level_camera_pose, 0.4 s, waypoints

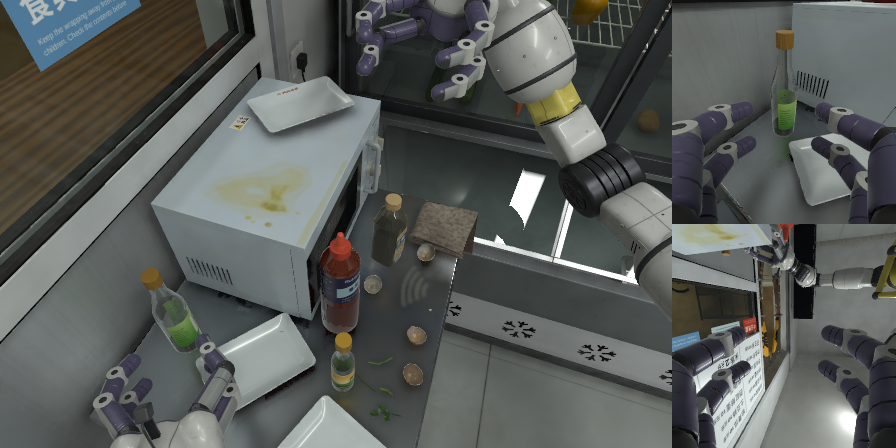R 105 350 635, -55 11 -83, 83 0 -55, 110, tips 30 -68 234, 29 68 234, -29 67 234, -29 -67 234. L -283 725 297, -29 36 89, 95 0 31, 90, tips 30 58 234, 29 -58 235, -29 -57 235, -29 57 235. Camera 871, 0 76 65, 100 0 0
R526588409445511417583500445110t500500500i500500500m500500500r500500500 L429681324471536589595500531090t500500500i500500500m500500500r500500500

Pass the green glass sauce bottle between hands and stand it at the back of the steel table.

done
